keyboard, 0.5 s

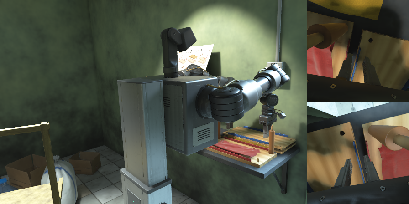R 622 466 1196, -1 100 0, -79 -1 -61, 27. L 474 466 1386, 0 100 0, 79 0 61, 24. Base. Camera 1368, -1 19 98, 100 6 0

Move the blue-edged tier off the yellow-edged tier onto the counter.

R> d1 f21 w1 L> d1 f21 w1
